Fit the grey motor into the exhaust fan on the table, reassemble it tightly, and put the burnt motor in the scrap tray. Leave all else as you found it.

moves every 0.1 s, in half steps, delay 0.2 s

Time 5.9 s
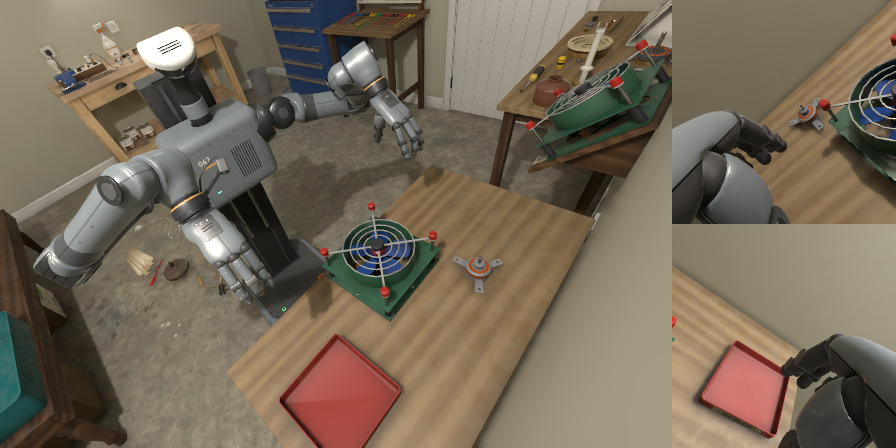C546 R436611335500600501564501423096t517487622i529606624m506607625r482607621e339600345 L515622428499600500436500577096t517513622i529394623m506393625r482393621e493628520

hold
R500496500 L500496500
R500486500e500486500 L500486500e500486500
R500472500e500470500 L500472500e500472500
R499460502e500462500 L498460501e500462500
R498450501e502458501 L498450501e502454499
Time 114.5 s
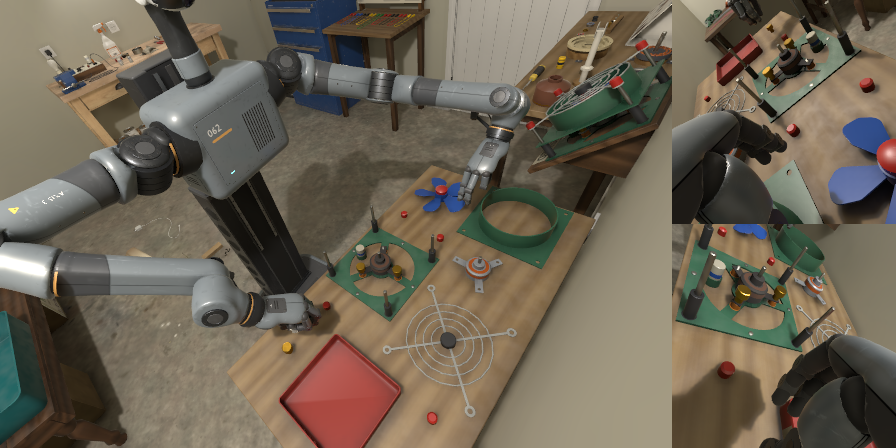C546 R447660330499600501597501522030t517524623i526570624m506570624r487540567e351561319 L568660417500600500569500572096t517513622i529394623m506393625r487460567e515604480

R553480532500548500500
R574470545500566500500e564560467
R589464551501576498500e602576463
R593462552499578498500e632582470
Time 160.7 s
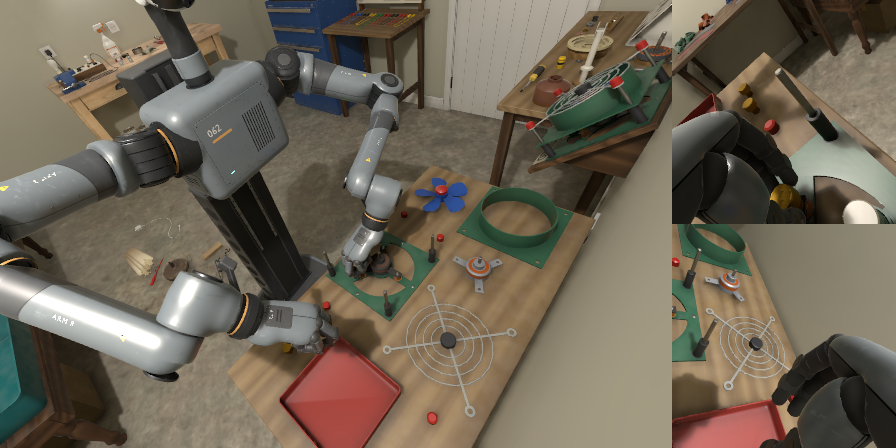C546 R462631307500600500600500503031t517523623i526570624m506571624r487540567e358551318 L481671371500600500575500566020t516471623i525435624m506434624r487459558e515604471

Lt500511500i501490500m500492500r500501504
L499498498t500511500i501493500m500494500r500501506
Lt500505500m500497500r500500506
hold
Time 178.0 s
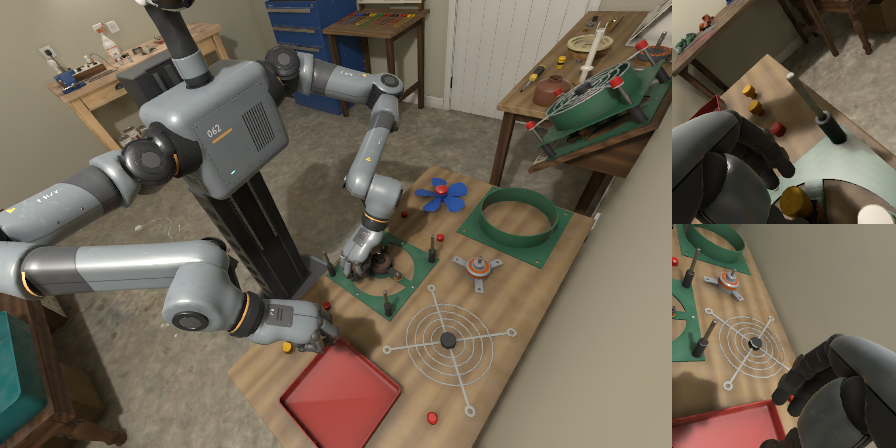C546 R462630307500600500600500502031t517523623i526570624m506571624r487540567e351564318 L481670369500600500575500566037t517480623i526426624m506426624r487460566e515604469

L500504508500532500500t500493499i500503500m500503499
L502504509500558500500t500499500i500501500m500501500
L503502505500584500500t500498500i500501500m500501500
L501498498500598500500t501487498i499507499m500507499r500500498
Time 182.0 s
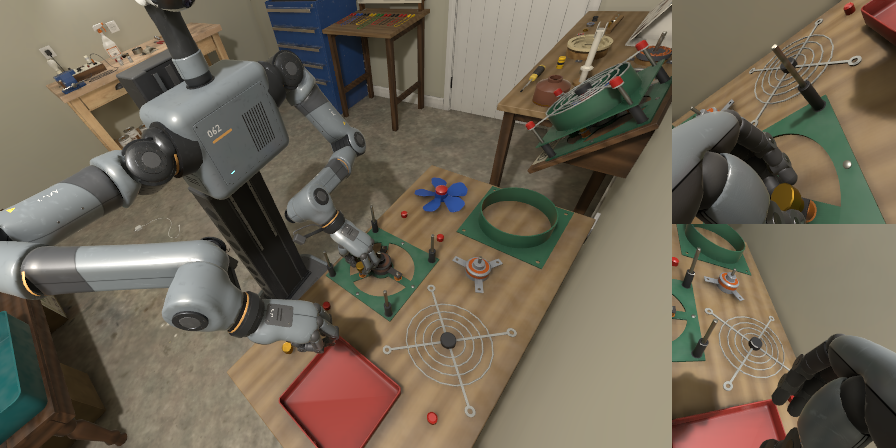C546 R462630307500600500600500502031t517523623i526570624m506571624r487540567e351564318 L481670369500600500419500559022t515472623i525434624m506433624r487458557e487638471

L501498502500612500500t501502500m500499500r500501504
L501498502502618501500i500499500r500501505
L499498502501612502500r500501505
L502496501499602504500i500498501r500501505
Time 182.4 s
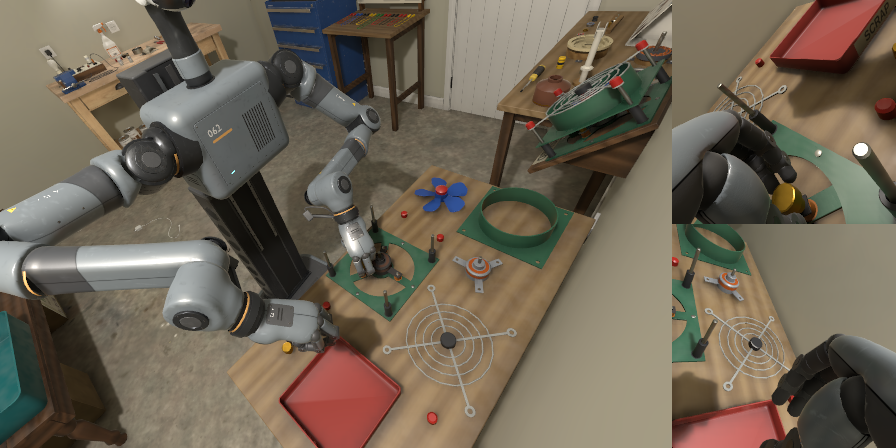C546 R463630307500600500600500502031t517523623i526570624m506571624r487540567e352564318 L481670370501600500471500596026t516475623i525432624m506431624r487458558e499627480

L504496501499598502500r500501504
L504496499499596502500t500501500r500500503
L502498499499594502500
L501498498501600502500
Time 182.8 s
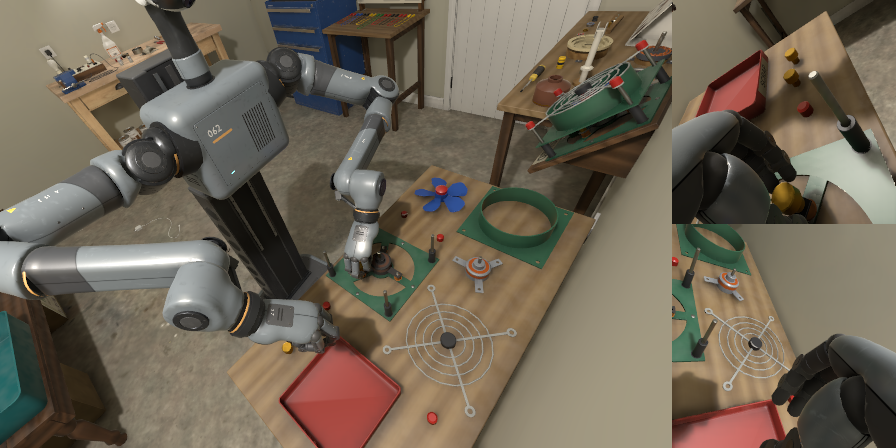C546 R463630307500600500600500502031t517523623i526570624m506571624r487540567e352564318 L481670370501600501556499583029t516476623i526430625m506431624r487460565e516603473

L500496500502606501500
L501496498500614500500t500501501
L501498498502616501500
L501500498502618501500t500502501
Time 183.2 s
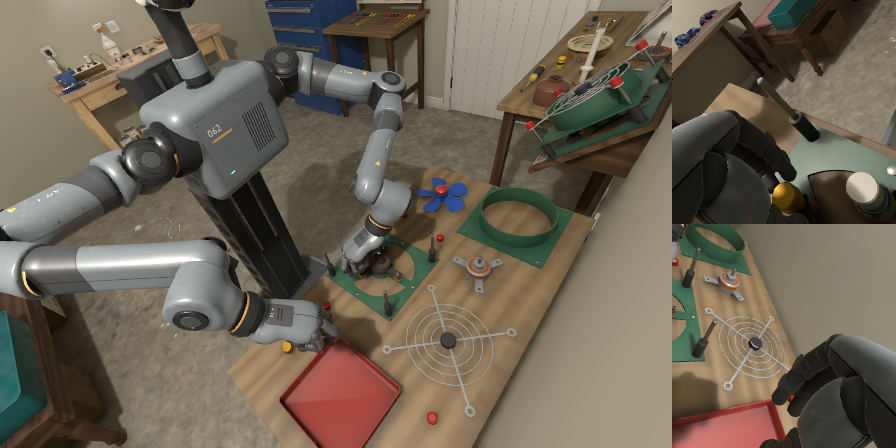C546 R463630307500600500600500502031t517523623i526570624m506571624r487540567e351564318 L482670370501600500598499520028t517475623i526430625m506431624r487460566e515601455

L501500498502618501500e461484397
L499498498502616501500
L497498497502618499500e459474419
L497498497502602499500e469460435
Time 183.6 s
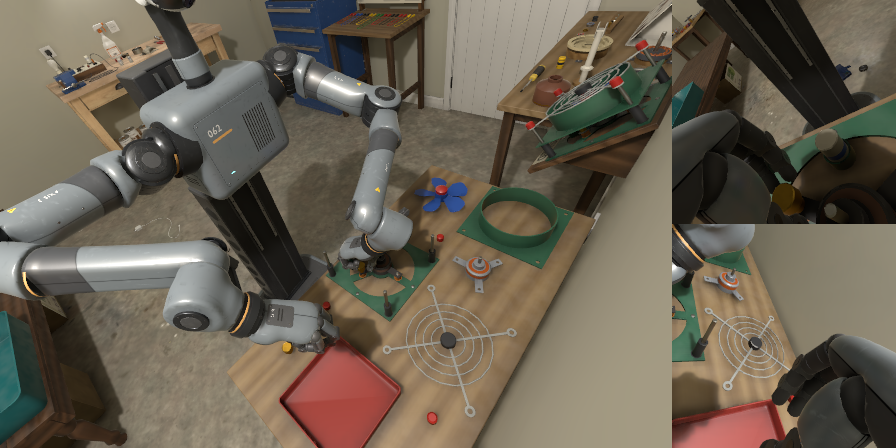C546 R463631307500600500600500502031t517523623i526570624m506571624r487540567e352564318 L483670370500600499578500437030t517477624i526430625m506431624r487460566e507598434

L499498498501580498500t500497500i500503500e480460455
L501500498501546498500t500493500i499506500m500504501
L500502500500512500500i499506500
L501502502500492500500t500494500m500505500e501494496
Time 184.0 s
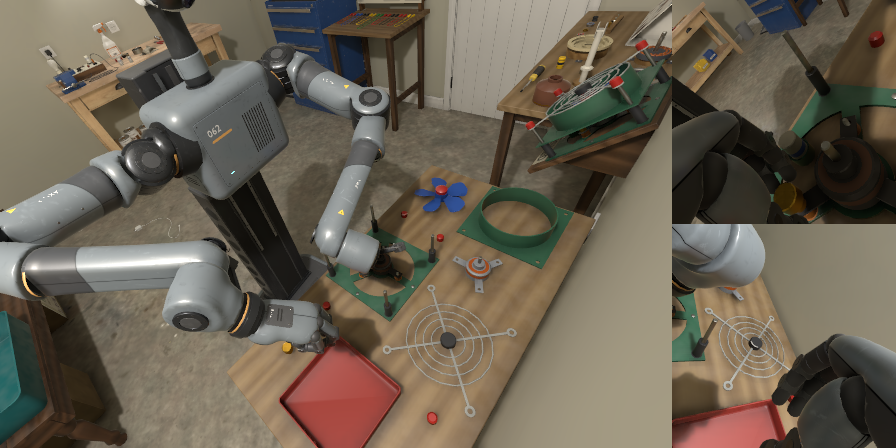C546 R462630307500600500600500502031t517523623i526570624m506571624r487540567e352564318 L482670369500600500521500402028t517475624i525431625m506431624r487460566e502591424

L502502501500488500500t500498499i500503499m500501499e502496501
L500502500500472500500t501489497i499507498m500505498r500500499
L500502500500450500500t502480493i499512496m500510496r500500497
L499500502500424500500t503479493i499512496m500511496
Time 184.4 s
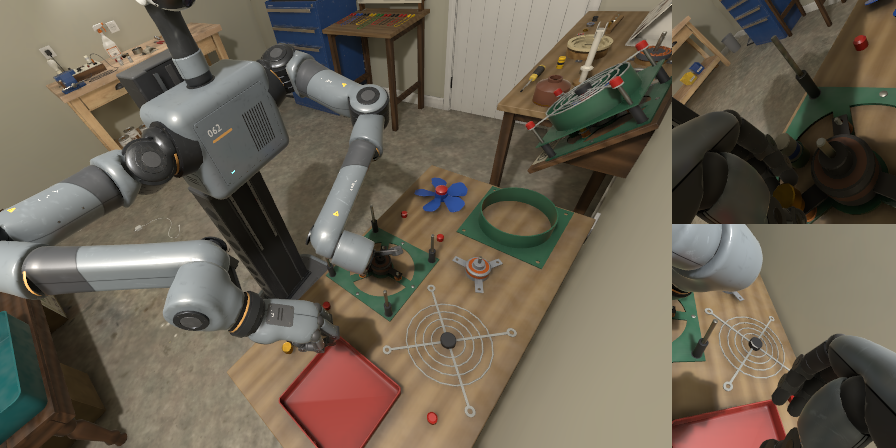C546 R463631307500600500600500502031t517523623i526570624m506571624r487540567e352564318 L482670370500600500523500403019t517470624i525435625m506434625r487460566e503591424

L499500504500400500500t503479493i499513496r500500497e536510556
L499500504499388502500t503478492m500510496r500500497
R498498499 L498500501499386502500t503479492e544504586
L498500501500384500500t503476491i499514496m500511496r500500497
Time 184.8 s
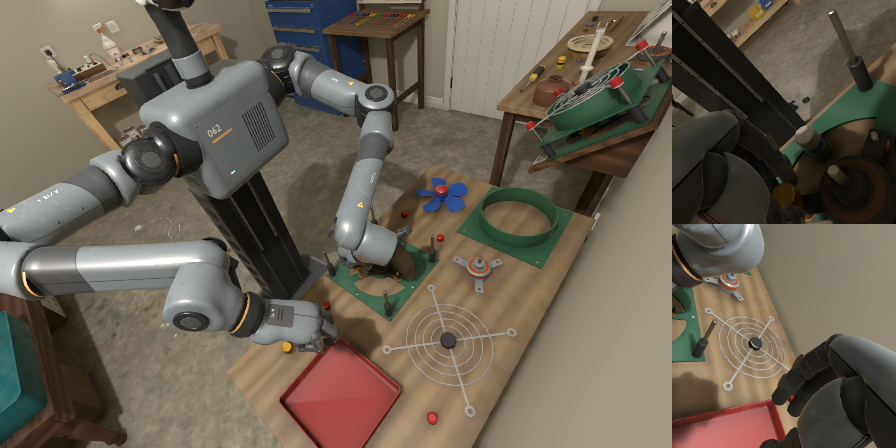C546 R463631307500600500600500502031t517523623i526570624m506571624r487540567e352564318 L482671370501600500572499430016t517469623i525436625m506436624r487460563e508593432

L498500501500384500500t504473489i499515495m500513495e535494600
L496500499499390502500t504471488i499516494m500513494r500499497
L498500499498398499500
L498500499498406499500t504472489i499515495m500512495r500499498
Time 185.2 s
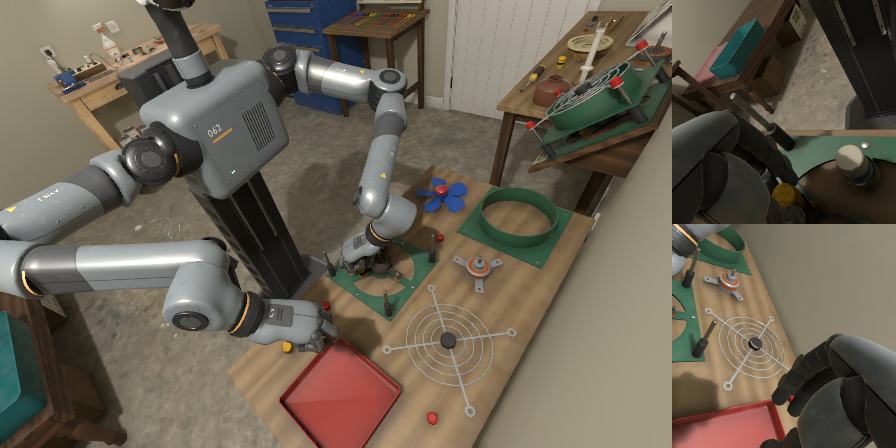C546 R462630307500600500600500502031t517523623i526570624m506571624r487540567e351563318 L482671370501600501599499511016t517469623i525436625m506436624r487459560e517593452

L499500498498416501500r500499499
R502500501 L499500498499422502500
L499500498499434502500t504475490i499514495m500511495r500499499
L499500498498462499500t503476491i499513496m500510496
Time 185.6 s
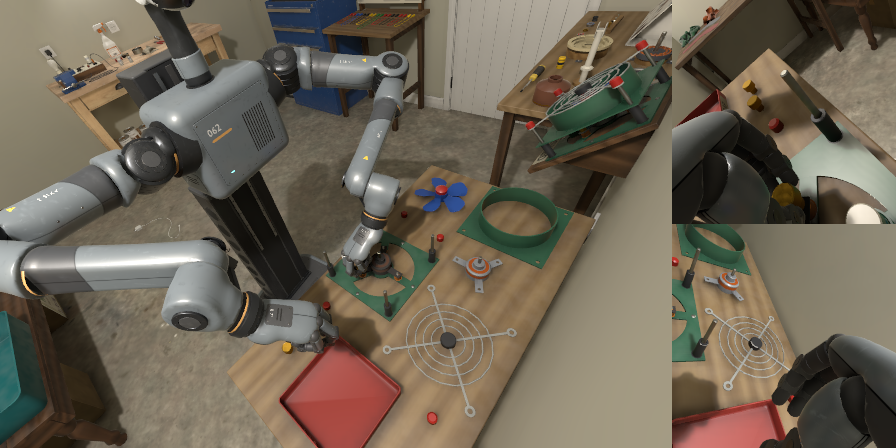C546 R462630307500600500600500502031t517523623i526570624m506571624r487540567e351563318 L481671370501600500567499574016t517469623i525436625m506436624r487458557e520590468

Lt503477491
Lt503481494i499511497m500508497
Lt503484494i499510497m500507497
L501500498500490500500t503480493i499511497m500508497
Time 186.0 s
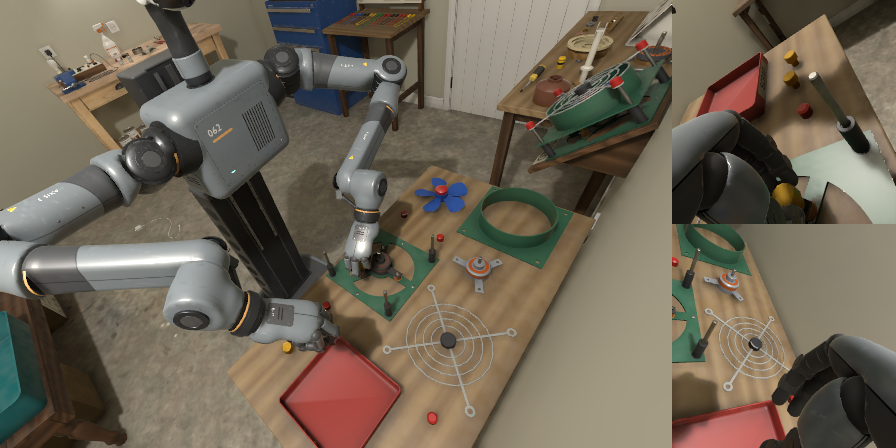C546 R463630307500600500600500502031t517523623i526570624m506571624r487540567e352564318 L481670370500600500542500591016t517469623i525436625m506436624r486457556e519595473

L500502500500456500500t503478492i499512496m500509496
L498502499500424500500t503473490i499514495m500511495
L499502498500406500500t504471489i499515495m500512495
L501504498501392498500t504471488e443602494
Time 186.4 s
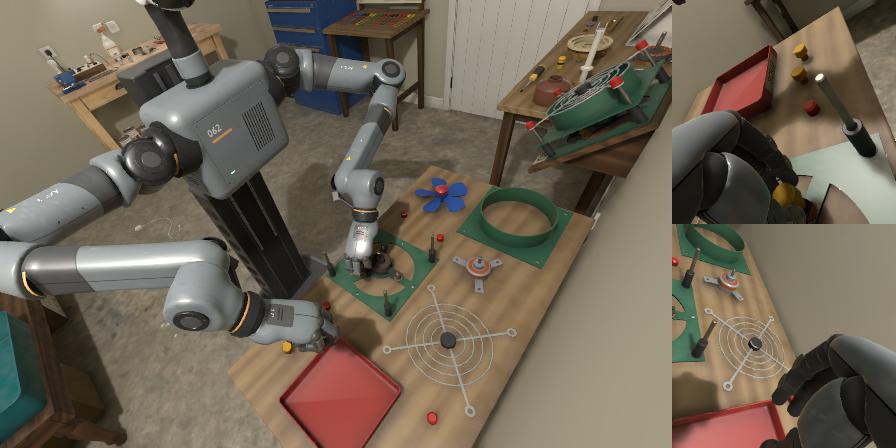C546 R463630307500600500600500502031t517523623i526570624m506571624r487540567e352564318 L481670370500600500528500596016t517469623i525436625m506436624r486457556e517600476

L501504496499384498500
L503504497499382498500t504473489e431590444
L503504497501396498500
R501502498 L502504499501418498500t504474490i499514495m500511496
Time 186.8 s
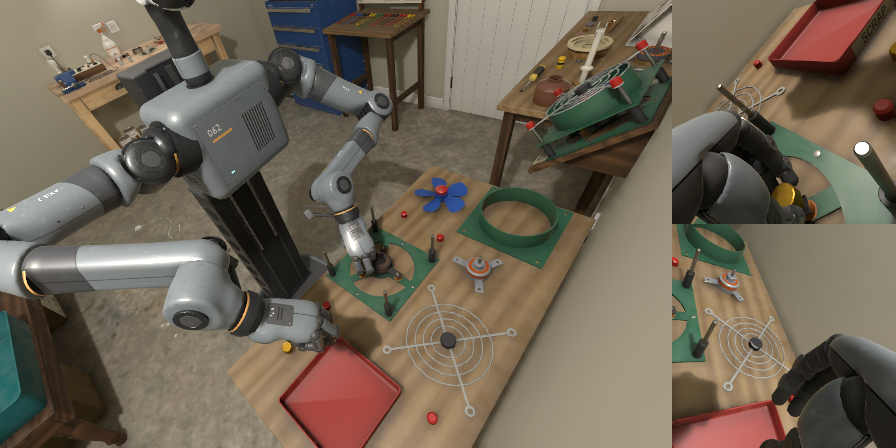C546 R463630307500600500600500502031t517523623i526570624m506571624r487540567e352564318 L481670369499600499443500582015t517469623i525437625m506436624r486457556e501626472

L502500499502448499500t504475491m500510496
L502494499502478499500t503476491i499513495
L502486501t503477492i499512496m500509496e503496490
L502478501t503478492e509492492
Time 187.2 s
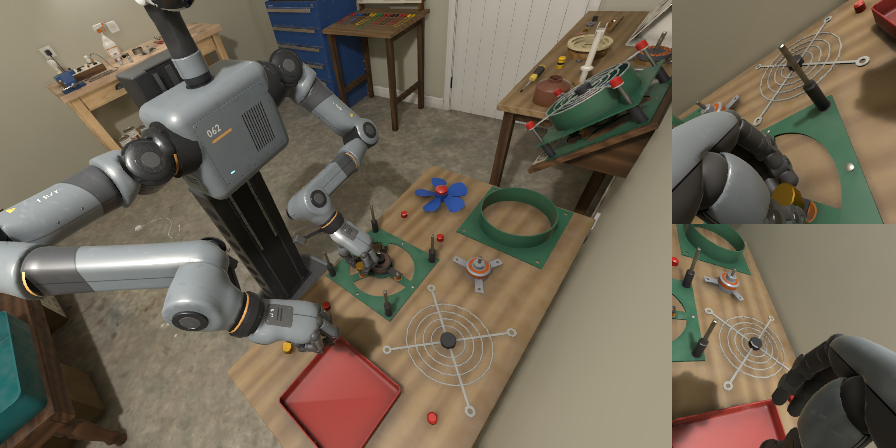C546 R462631307500600500600500502031t517523623i526570624m506571624r487540567e351564318 L481670369500600499410500544016t517469623i525437625m506436624r486457556e493633465

L500484500t503481494i499511497m500508497
L500492500t502484495i499509497m500506498
Lt502482494i499511496m500507497
Lt503480493i499512496m500508497
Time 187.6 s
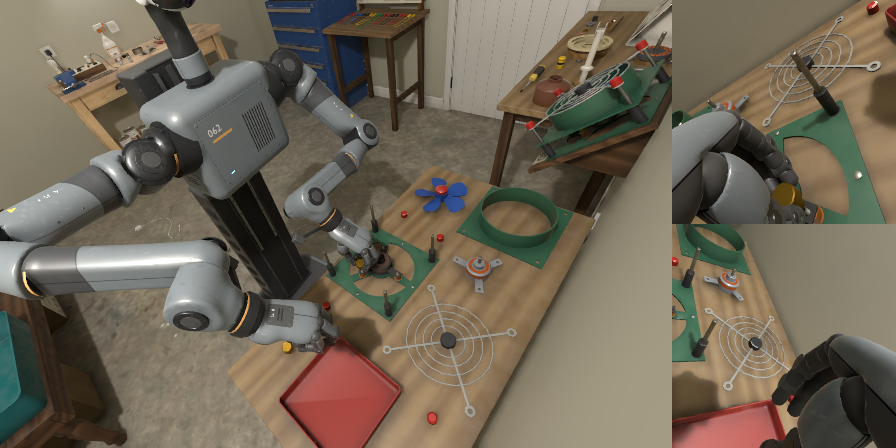C546 R463631307500600500600500502031t517523623i526570624m506571624r487540567e352564318 L481667369500600500409500542016t517469623i525436625m506436624r486457556e494632463

Rt500499500i500501500m500501500 Lt503475490i499514495m500511495
R505504512500490500500t500493500i501507500m500506500 L503486503t504471488i499516494m500513494
R514510531500474500500t500488500i501512500m500512500 L508468507500504500500
R526518553500454500500t500484500i501516500m500516500 L518454516500512500500
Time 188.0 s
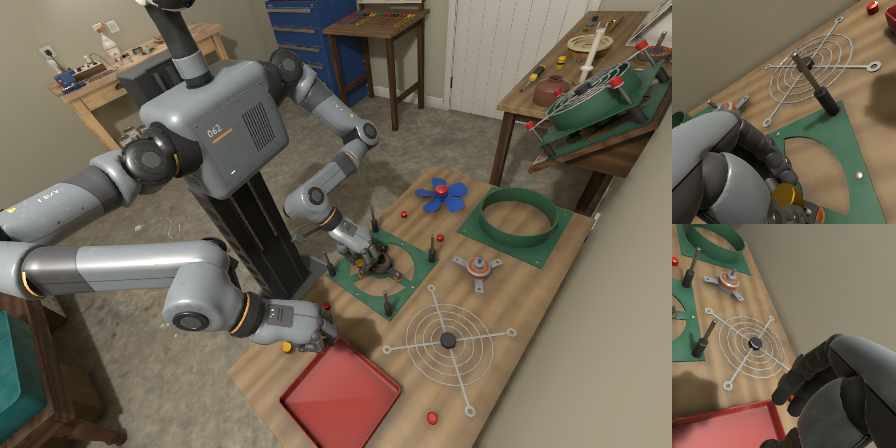C546 R463631307500600500600500502031t517523623i526570624m506571624r487540567e352564318 L481666369500600500409500542016t517469623i525436625m506436624r486457556e494632463

R537528573499436502500t500487500i501512500m500512500 L529446527500520500500
R544530586499428502500 L543456538500528500500e538466561
R546532593500424500500 L553474547500534500500e539458587
R546532593500424500500 L561498553500540500500e529450607
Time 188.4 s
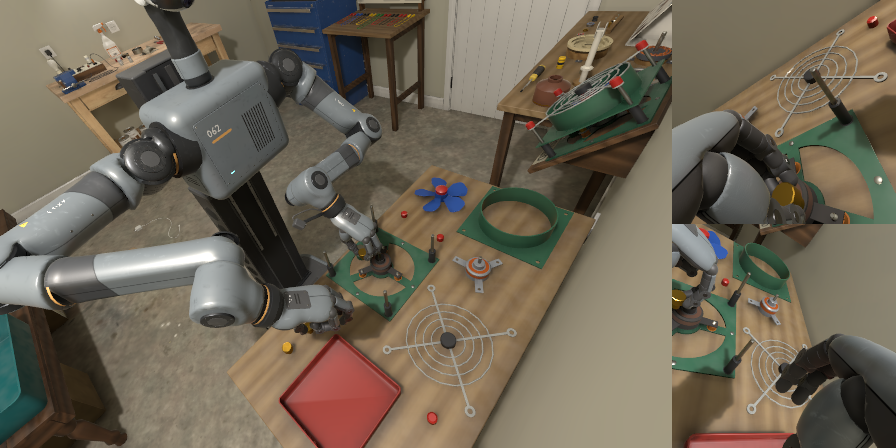C546 R468635318500600500594500535063t517508624i527587625m506587625r487540567e358573314 L485657372500600500413500550015t517468623i525436624m506436624r486457556e498629468

R544532592500422500500 L568518560502546501500t503472489m500512495e518440622
R544532592500422500500 L571530564502548501500e509430619
R544532590500424500500 L571536564499548502500e501424609
R544532590500424500500 L571538564499548502500t504473489i499515495e499418589
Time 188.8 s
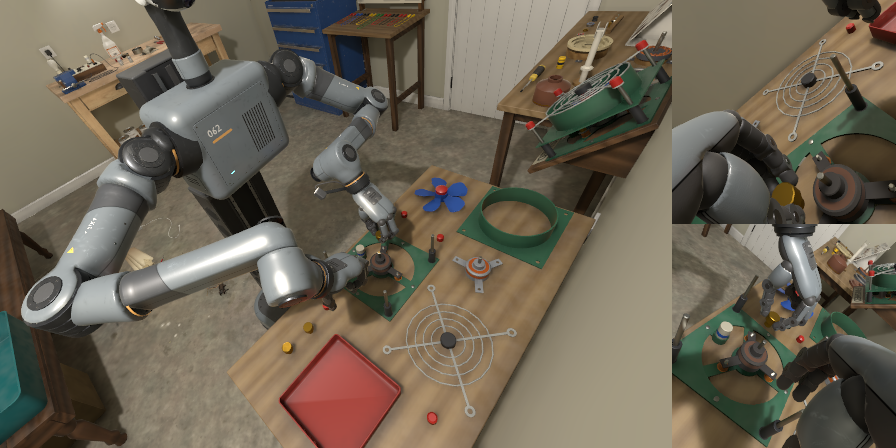C546 R478642338500600500558500581068t516504623i527589625m506589625r487540567e378589311 L499656384500600500432500574015t517468623i525436624m506436624r486457556e505618490

R544532590500424500500 L573538565500546500500e501414567
R541530587498426499500 L570536558500546500500t504474490m500511495
R537528580498428499500 L564534552499546502500
R531532565500440500500 L550534542498536499500
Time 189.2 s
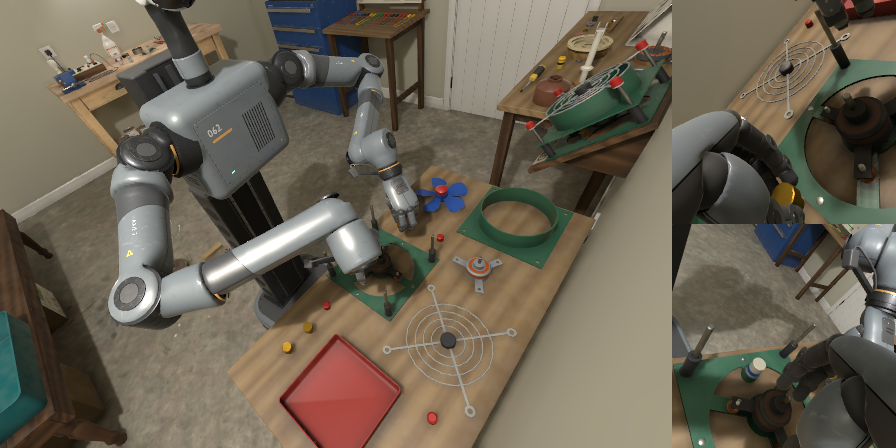C546 R489650361500600500496500600068t517504623i527589625m506589625r487540567e411600318 L516666400500600501467499594015t517468623i525436625m506436624r486457556e506596512

R523536549500458500500 L533536529498518499500
R514540531501476498500 L518534516500508500500
R506544514 L507526506t503476491i499514495m500510496
R501536504 L500518500t501488496i499507498m500505498
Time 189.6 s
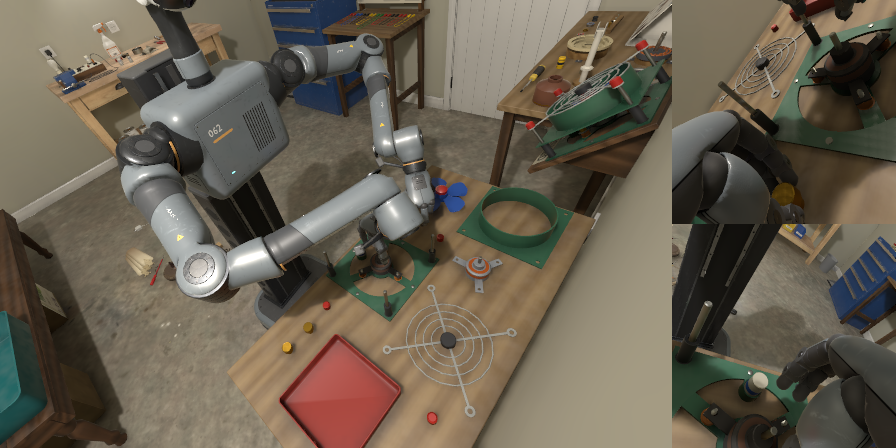C546 R496657374500600500456500590068t516504623i527589625m506589625r487540567e426602329 L526674408500600500488500599016t517468623i525436625m506436624r486457556e507590512

R500514500 Lt500501500i500499500m500501500
L498506499m500499500
R500500500 L499506502t500501500i500498500m500498500
Lt500501500i500498500m500497500
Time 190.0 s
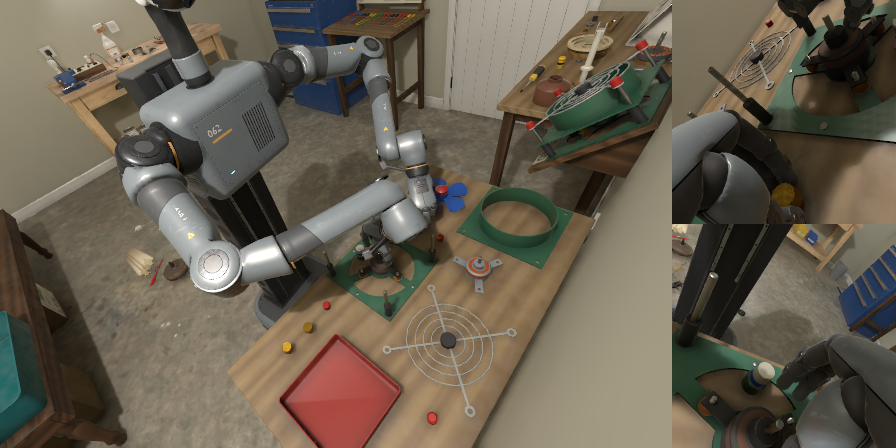C546 R496663375500600500455500589068t517504623i527589625m506589625r487540567e427604330 L527676408500600500489500599017t517470623i525436625m506436624r486457556e507592512

R500500500 Lt500502500i500497500m500497500
Lt500506500i500495500m500494500r500502504
Li500496500m500496500r500503506
Li500498500m500499500r500502508
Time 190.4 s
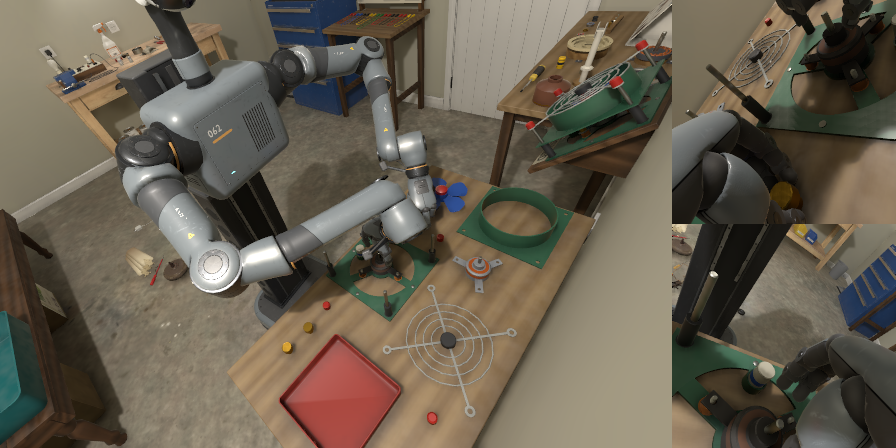C546 R496663375500600500455500589068t517504623i527589625m506589625r487540567e427604330 L527677408500600500489500599022t516472623i525433625m506432624r486457556e507592512

L498498499
Lr500500504
hold
hold
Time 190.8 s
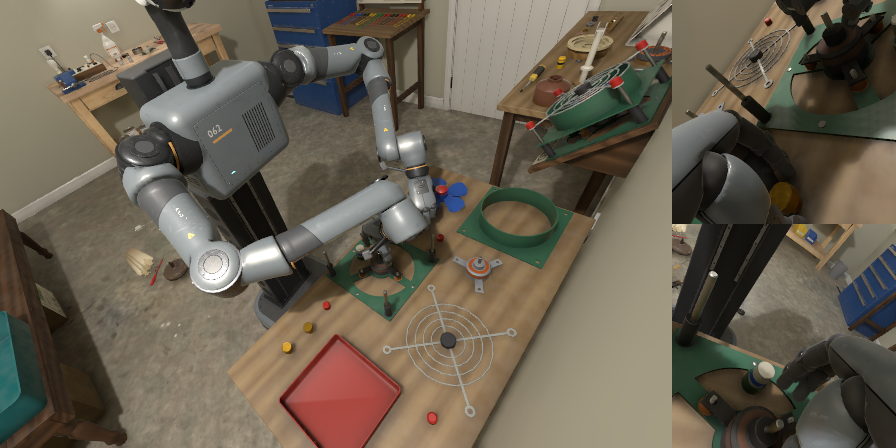C546 R496663375500600500455500590068t517504623i527589625m506589625r487540567e427604330 L526677408500600500489500599031t516477623i526429625m506430624r487460565e507592512

R501516498 L498480499
R499532498e503504505 L500460500500498500500
R499536498 L508454507500496500500
R499534498 L518456516500490500500
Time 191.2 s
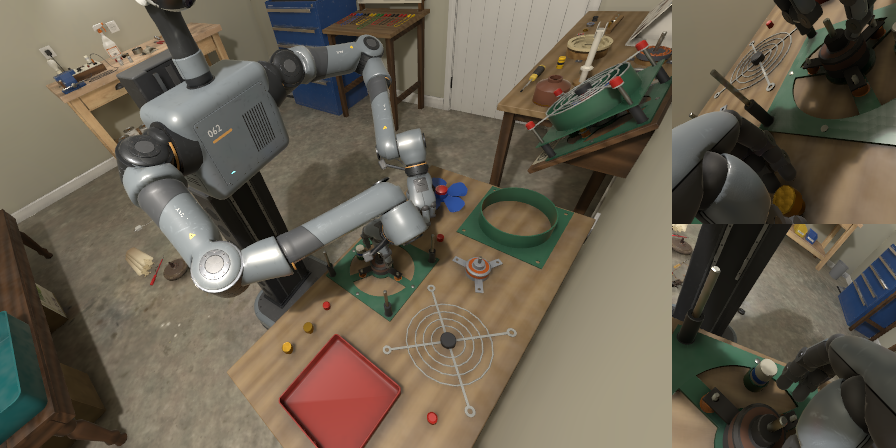C546 R496667375500600500455500590068t517504623i527589625m506589625r487540567e427605331 L526673408500600500489500599031t516477623i526429625m506430624r487460566e507589513

R500530500 L533464530500482500500
R499520502t500504500i500497500m500497500 L547474545500476500500
R500510500t500509500i499491500m500492500 L559474555500470500500
R500504500t500513500i499488500m500488500 L564474558500468500500
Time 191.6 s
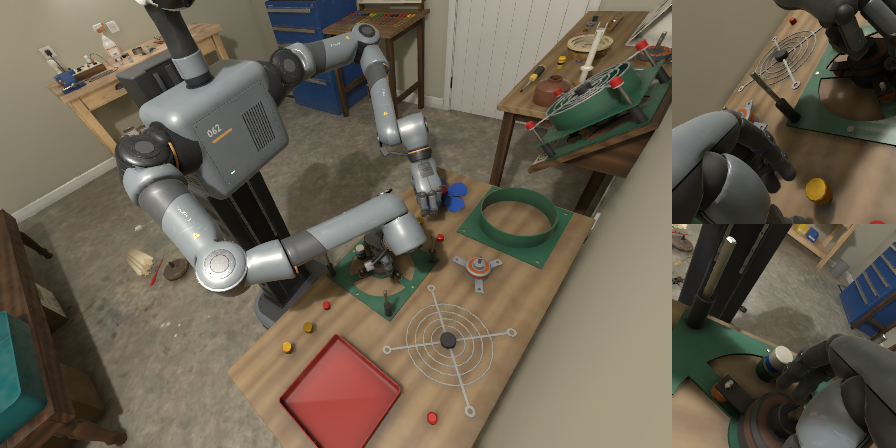C546 R496673374500600500455500590068t517504623i527589625m506589625r487540567e427607332 L532666413500600500479500598031t516477623i526429625m506430624r487460566e505584516

R500502500t500512500i499488500m500488500 L555478547500472500500
Rt500499500i500499500m500498500 L538486534500480500500
R501504498t501516498i500493499m500494498r500500499 L520492518500490500500
Rt503534493i499485498m500486496r500500497
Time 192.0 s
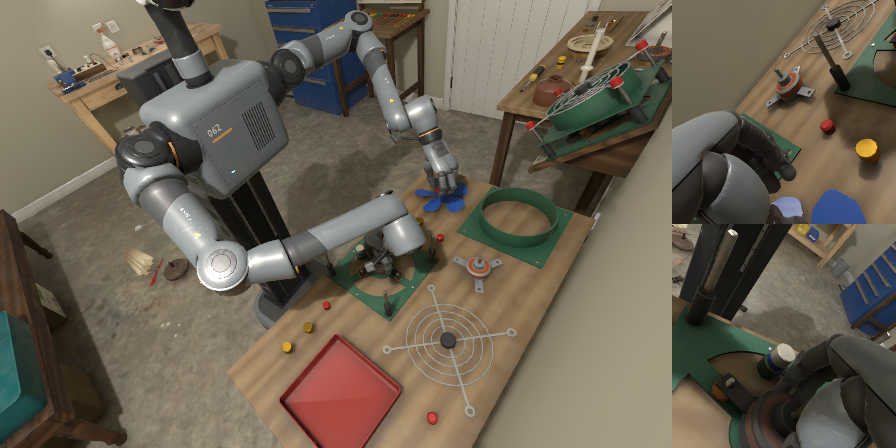C546 R496674375500600500455500589053t516511624i527580625m506580625r487540567e427608333 L545660425500600500457500590031t516477623i526429625m506430624r487460566e501575521

R499504498t504546486i498478496m500479494 L501500496
R499504498r500500497
R500504500t505545485i498475495m500477493r500500497 L500500500
Rm500476493r500500497 L499500502
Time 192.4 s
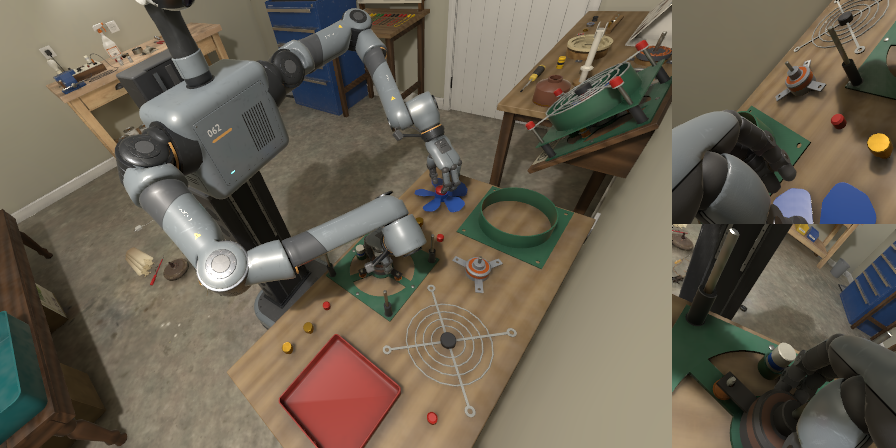C546 R496674374500600500456500590049t516514623i527580625m506580624r487540563e427608332 L546660425500600500456500590031t516477623i526429625m506430624r487460566e501575522

R500502500r500500497
R500500500
R500500500499498502500r500501497
R500498500
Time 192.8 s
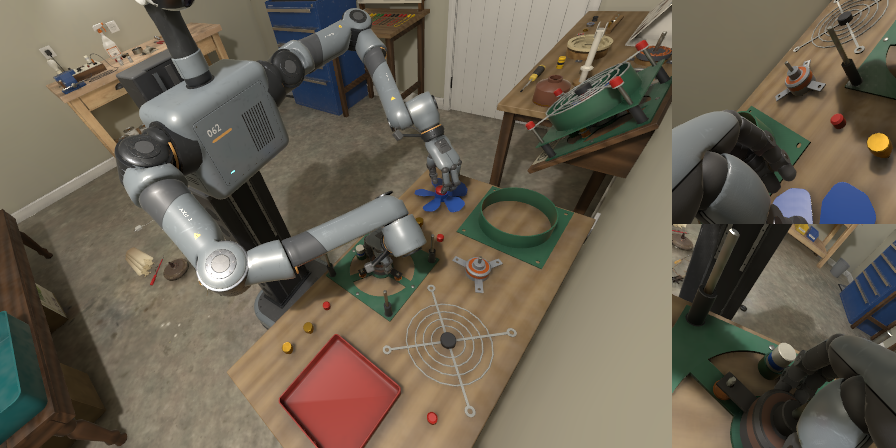C546 R496674374500600500456500590049t516514624i527580625m506580624r487540560e427608332 L546660425500600500456500590031t516477623i526429625m506430624r487460566e501574522

R500494500
R500488500r500501499
R500482500
R499476502
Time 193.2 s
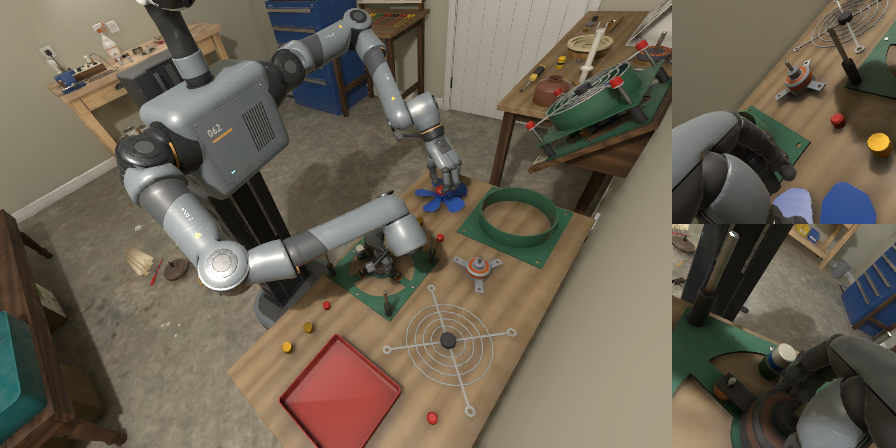C546 R496673374499600500455500589049t516514624i527580625m506580625r487542557e427607333 L546660425500600500456500590031t516477623i526429625m506430624r487460566e501574522

R499470502
R500464500
R500474500
hold
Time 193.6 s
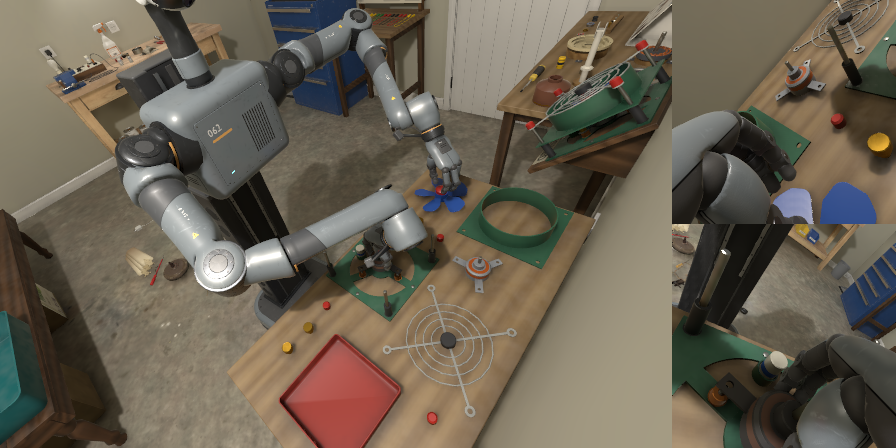C546 R496668374500600500455500589049t516514624i527580625m506580625r487542557e427605331 L546660425500600500456500590031t516477623i526429625m506430624r487460566e501574522

hold
R498476499 L503498482500494500500t500503500i500497500m500496500
R495452494500504500500 L505498460500486500500t500509500i501491500m500491500
R491430474500518500500 L509496434500480500500t500514500i501486500m500486500
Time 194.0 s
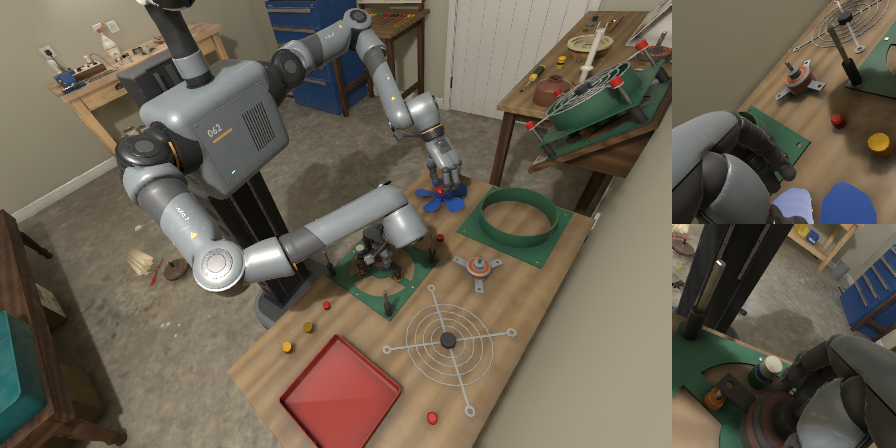C546 R496665374499600500455500589049t516514624i527580625m506580625r487542557e427605330 L547660424499600500454500589032t516478623i526429625m506429624r487460566e501576521

R482420455500534500500e450470450 L513496414501474498500t500515500i501485500m500485500
R476420441500544500500e435466444 L513494406501470498500e534572435
R472426431500548500500e424470446 L514494402500470500500e533566422
R469448420500558500500e410476453 L514494404498470499500e530562413
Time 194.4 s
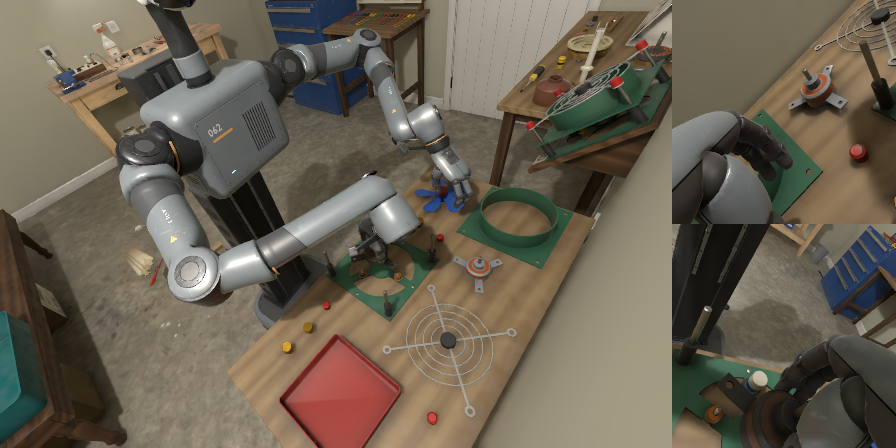C546 R493649366500600499476501597049t516514624i527580625m506580625r487542557e417599321 L549660406499600500438500579064t516494623i527412625m506412624r487460566e508590511

R468470411500570500500e393480458 L514496404499468498500e524556405
R464486408502574499500e389480467 L515496406501468498500
R464494404502576499500e388478478 L513494406500470500500
R462502401500574500500e398472487 L512496410498472499500
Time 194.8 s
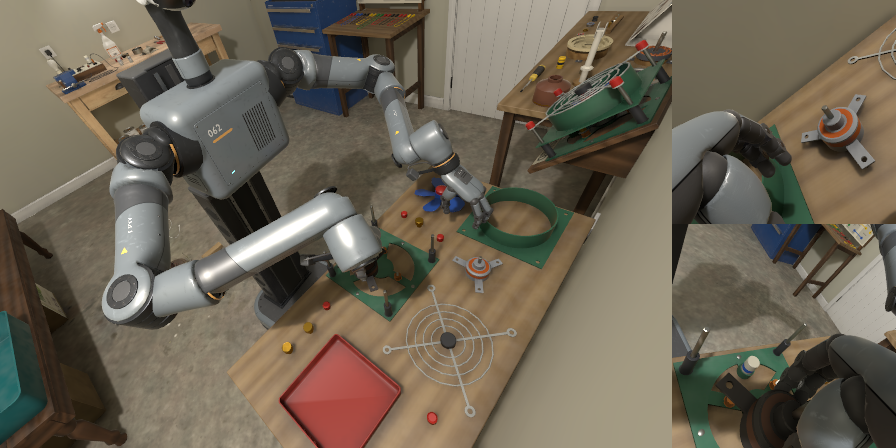C546 R485642347500600500526500596049t516514624i527580625m506580625r487542557e395594312 L552659385499600500422499562068t516495623i527411625m506411624r487460566e514602490

R464508404500572500500 L512496418499474498500
R464520408500570500500 L509500434501476498500
R465534413500568500500 L508502446500482500500
R467542413500568500500 L506510464498490499500
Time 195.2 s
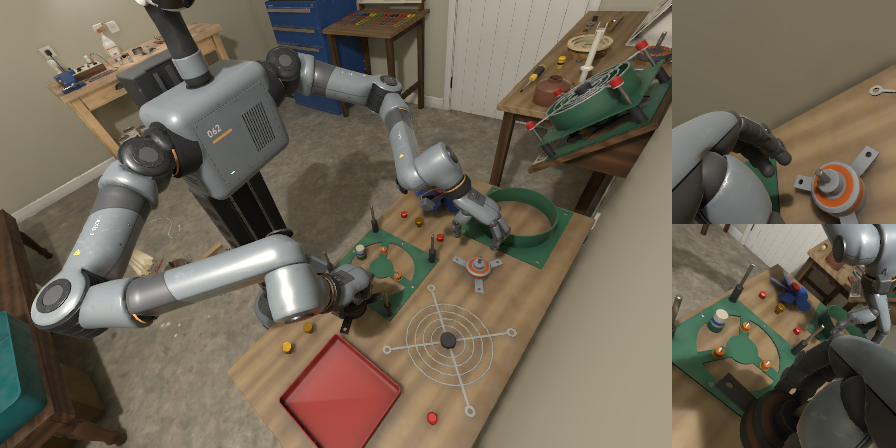C546 R477645325500600500574500567049t516514624i527580625m506580625r487542557e373588311 L555658367500600500411499545068t516495623i527411625m506411624r487460566e514607468

R467546413498566499500 L503516482499494498500
R468546418498564499500 L501512496
R469544420498562499500 L500504500500500500500
R477534437498548499500
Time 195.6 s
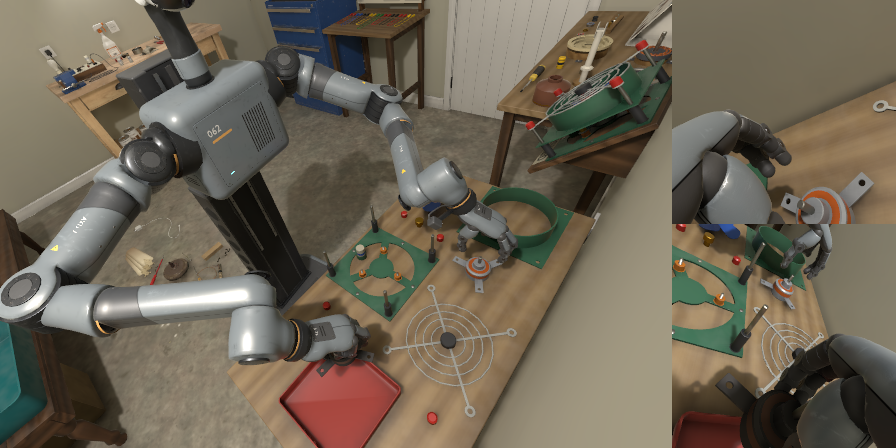C546 R470656306500600501598500522049t516514624i527580625m506580625r487542557e362585313 L555660361500600500408500540068t516495623i527411625m506411624r487460566e513608461

R484526456500534500500
R492512477500518500500
hold
hold
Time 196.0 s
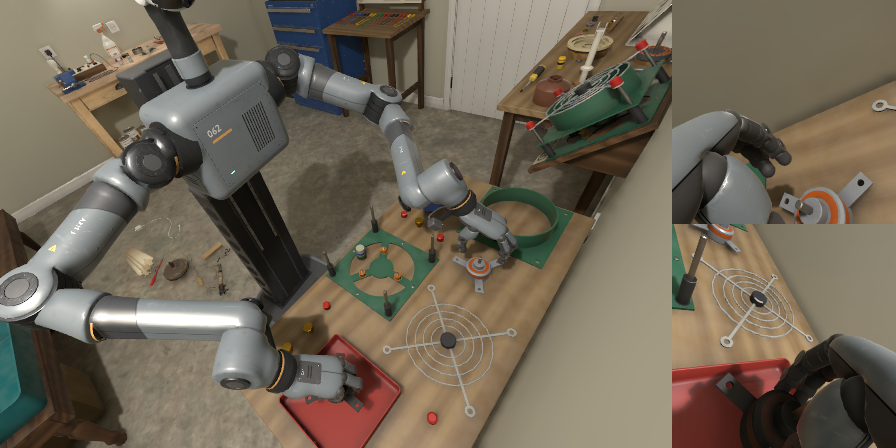C546 R466662295500600501600500495049t516514624i527580625m506580625r487542557e359586314 L556661361500600500408500540068t516495623i527411625m506411624r487460566e513608461

R499494502498500499500
Rt507545485r500501499
hold
R499498502 L499504502
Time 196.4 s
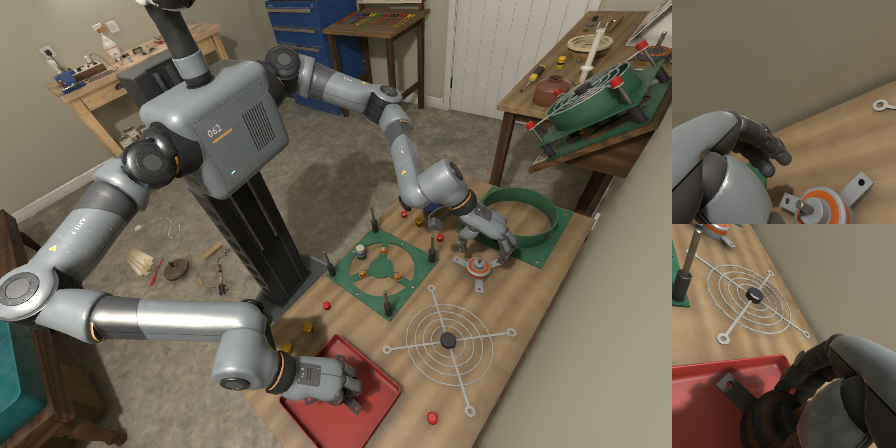C546 R466662295500600500600500494049t516514624i527580625m506580625r486542557e358586314 L556661361500600500408500540068t516495623i527411625m506411624r487460566e513608461

R499514502 L500522500
R499532502 L501542498
R500542500e508518500 L501552496
R500542500 L499554498
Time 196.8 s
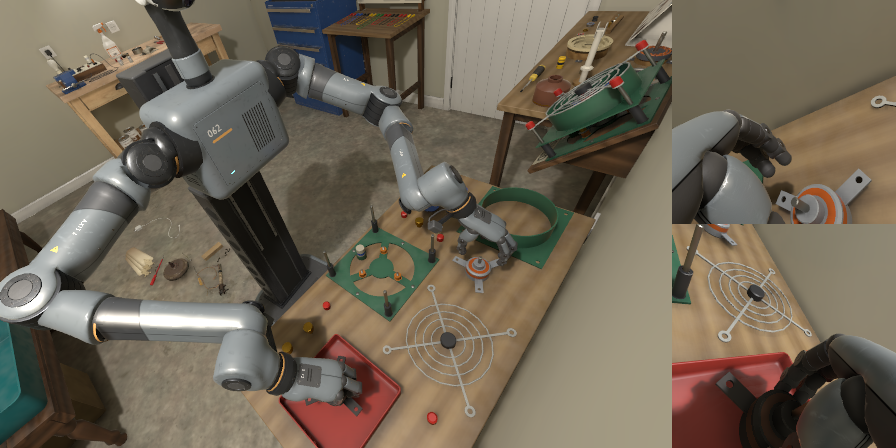C546 R466665295500600500600500494049t517514624i527580625m506580625r486543556e359587314 L556664361500600500408500540068t516495623i527411625m506411624r487460566e512609461

R500530500 L498542501
R499520502 L499528502t501495500i500502500m500503500
R499506502 L501512502t501490500i499508500m500508500
R499500502 L498506501t500487500i499512500m500512500
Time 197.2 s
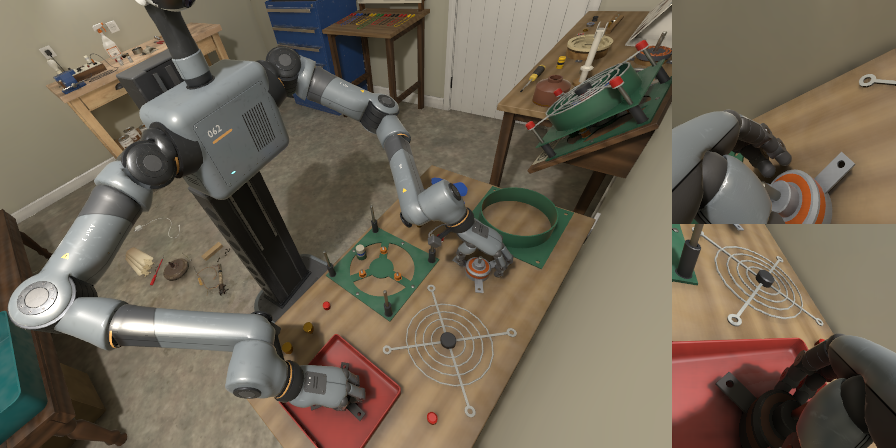C546 R466674295500600500600500494049t517514624i527580625m506580625r486543556e361593315 L556675361500600500408500540066t516494623i527411625m506411624r487460566e509613458

Lt500500501i499512500m500512500
L502502501t500501500i499512500m500512500
L500504500t501484498i500506499m500507498r500500499
R498498501 L498506501t503463492i499511497m500510496r500500497
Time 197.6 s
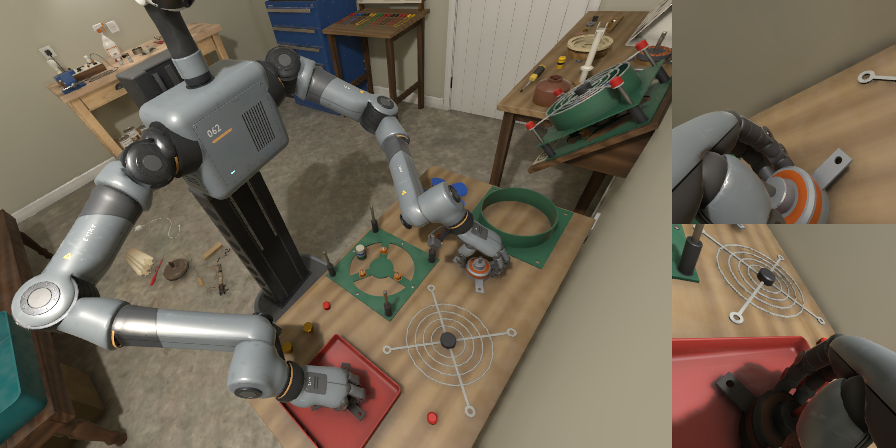C546 R466674295500600500600500494049t517514624i527580625m506580625r486543556e361593315 L556676361500600500408500540053t516492624i526423625m506423625r487460566e509614458

Lt505448485i499516496m500516494
L499506502t505452486i499519496m500519494r500500497
Lt506452485i498523495m500523493r500500497
L502504501r500500497
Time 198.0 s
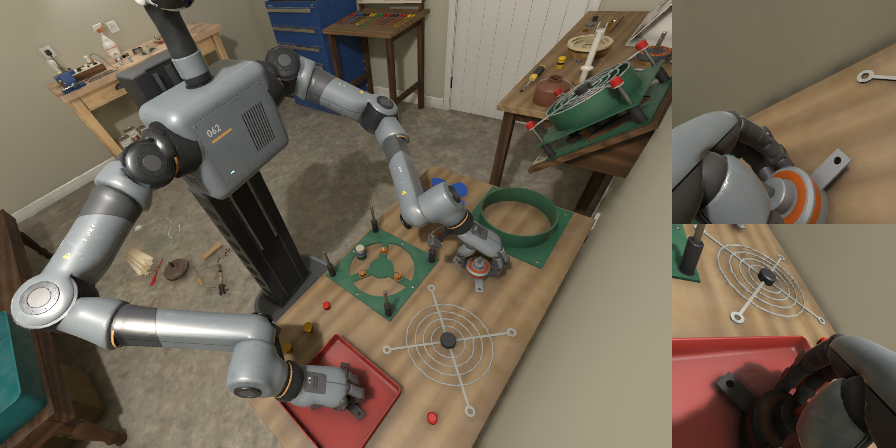C546 R466674295500600500600500494049t517514624i527580625m506580625r486543556e361593315 L555676361500600500408500540050t516488623i526422625m506421624r487460563e509614458

L501504502m500524492r500500497
L499502502e503496503
Lr500499498e503496503
Rt505545484i498475494m500477493 L499500502
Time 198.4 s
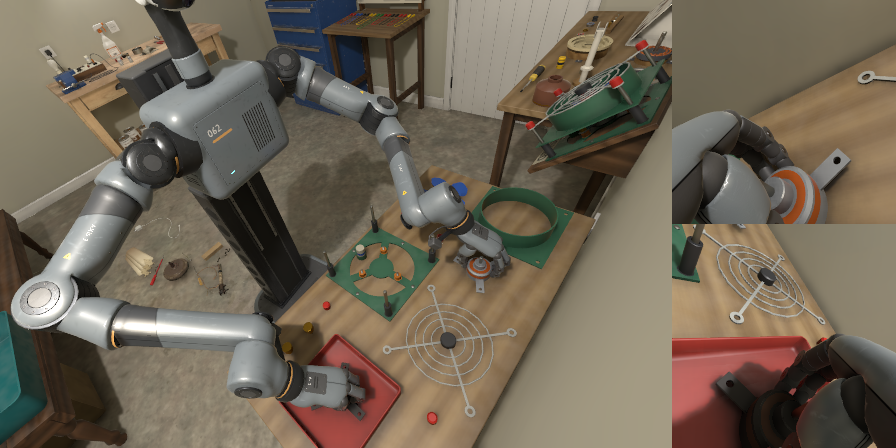C546 R466674295500600500600500494049t517514624i527580625m506580625r486543556e361593315 L556676360500600500408500540049t515487623i526421625m506420625r487460560e509614458

L498496501
L498490501r500499498
L498482499
L500474500
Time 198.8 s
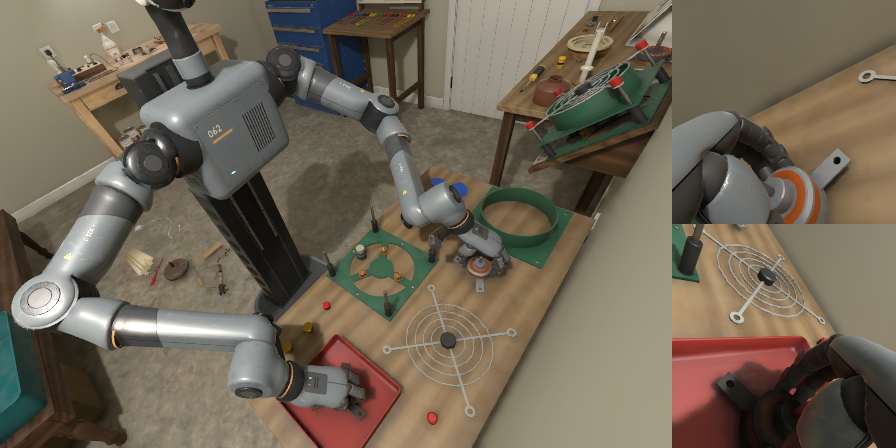C546 R466674295500600500600500494049t517514624i527580625m506580625r486543556e361593315 L556676361500600500408500540049t515487623i526422625m506421625r487459558e510613459

L500472500
L499472502
L498480499
hold
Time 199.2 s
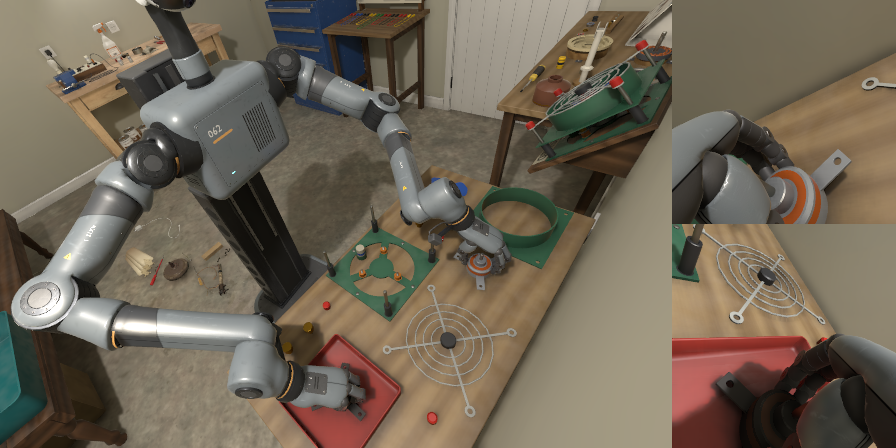C546 R466674295500600500600500494049t517514624i527580625m506580625r486543556e361593315 L556671361500600500408500540049t515487623i526421625m506421625r487458556e511612459

hold
L499494502
R498500501t503535491i499481497m500482496 L498490501
Rt501512499i500493500m500494499 L491474502500504500500
R498498501t500499500i500501500m500501500 L484452504498508499500
